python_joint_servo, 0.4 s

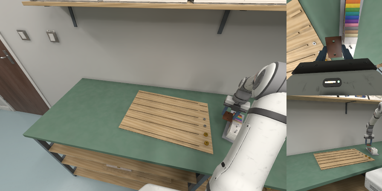R joints 25 37 89 1 54 -2, 598 -250 115, 1 1 -100, -39 -92 -1, 49. Torso joints 507. Base. Camera 7 166 698, 75 15 -65, 19 -98 0
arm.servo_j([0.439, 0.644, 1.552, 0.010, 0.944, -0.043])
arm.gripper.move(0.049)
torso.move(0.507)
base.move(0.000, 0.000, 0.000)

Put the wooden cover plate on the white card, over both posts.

arm.servo_j([0.546, 0.578, 1.690, 0.009, 0.873, -0.074])
arm.gripper.move(0.038)
